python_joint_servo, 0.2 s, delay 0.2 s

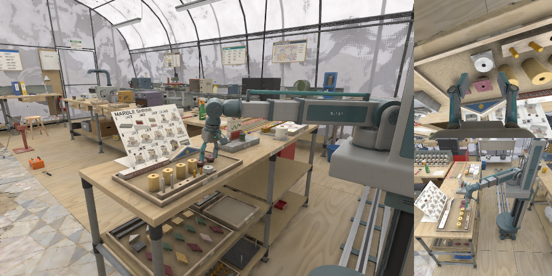R joints -38 92 89 90 -9 -85 52, 598 379 946, 19 -6 -98, 25 97 -1, 60. Torso joints 661. Base. Camera -16 1086 1294, 64 -72 -27, -75 -66 0
arm.servo_j([-0.662, 1.599, 0.089, 0.090, -0.165, -1.480, 0.916])
arm.gripper.move(0.060)
torso.move(0.661)
base.move(0.000, 0.000, 0.000)

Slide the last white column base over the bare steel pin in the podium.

arm.servo_j([-0.664, 1.579, 0.089, 0.090, -0.162, -1.459, 0.921])
